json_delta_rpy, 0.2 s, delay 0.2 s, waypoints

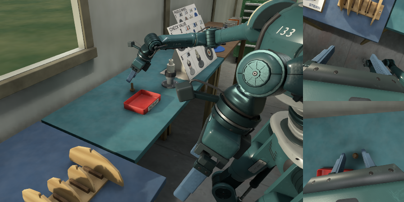R 597 -330 78, 51 -10 -85, -18 -98 0, 48. L 334 353 221, 41 2 -91, -24 -96 -13, 110. Base. Camera 363 655 538, 12 -85 -51, -99 -14 -1

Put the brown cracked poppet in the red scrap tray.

{"right": {"position": {"x": -1.3, "y": 0.0, "z": -21.0}, "rotation": {"roll": 0.2, "pitch": 0.0, "yaw": -0.2}}, "left": {"position": {"x": -0.1, "y": 0.0, "z": -0.1}}, "base": {"forward": 0.1, "left": 0.2, "turn_left": 0.0}}
